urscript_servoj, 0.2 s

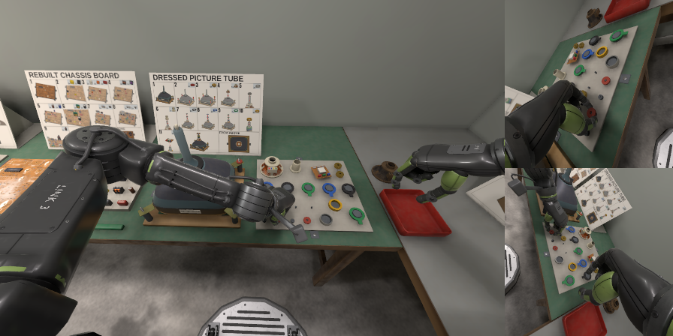R joints 47 100 -35 125 113 -60 -19, 349 -328 196, 1 0 -100, 71 71 1, 19, tips 15 23 125, 15 71 126, 7 43 74, -10 41 66, -22 39 60. L joints 86 16 -106 118 41 -64 76, 373 -70 20, 1 1 -100, -77 64 0, 7, tips 15 -30 124, 16 -61 125, 7 -44 69, -10 -40 61, -21 -40 56. Torso joints 304. Base. Head 2 47. Camera 101 0 524, 68 2 -73, 3 -100 0
servoj([0.8140, 1.7489, -0.6085, 2.1796, 1.9804, -1.0453, -0.3277]) # right
rq_move(204) # right
set_thumb([0.015, 0.023, 0.125]) # right
set_index([0.015, 0.071, 0.126]) # right
set_middle([0.007, 0.043, 0.074]) # right
set_ring([-0.010, 0.041, 0.066]) # right
set_little([-0.022, 0.039, 0.060]) # right
servoj([1.4937, 0.2857, -1.8459, 2.0614, 0.7133, -1.1240, 1.3290]) # left
rq_move(236) # left
set_thumb([0.015, -0.030, 0.124]) # left
set_index([0.016, -0.061, 0.125]) # left
set_middle([0.007, -0.044, 0.069]) # left
set_ring([-0.010, -0.040, 0.061]) # left
set_little([-0.021, -0.040, 0.056]) # left
set_torso([0.304])
set_base([0.000, 0.000, 0.0000])
set_head([0.0306, 0.8211])

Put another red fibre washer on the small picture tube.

rq_move(205) # right
set_little([-0.021, 0.039, 0.060]) # right
servoj([1.5462, 0.2978, -1.7990, 2.0936, 0.7904, -1.1517, 1.3089]) # left
rq_move(255) # left
set_thumb([0.016, -0.040, 0.122]) # left
set_index([0.017, -0.052, 0.122]) # left
set_middle([0.007, -0.044, 0.066]) # left
set_ring([-0.010, -0.040, 0.059]) # left
set_little([-0.021, -0.040, 0.054]) # left
set_base([0.000, 0.000, 0.0001])
